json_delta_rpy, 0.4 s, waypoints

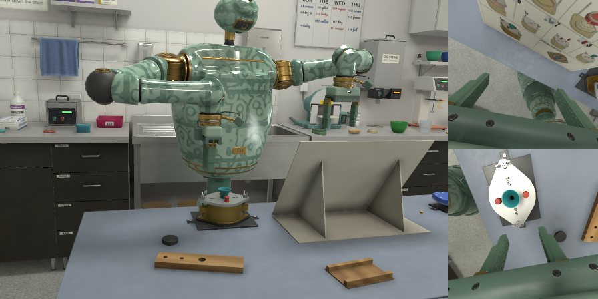R 327 -217 179, 0 0 -100, 97 -25 0, 51. L 384 240 296, 0 0 -100, 0 -100 0, 110. Base. Camera 1243 -685 443, -85 48 -20, 48 87 4

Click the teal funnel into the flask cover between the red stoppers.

{"done": true}
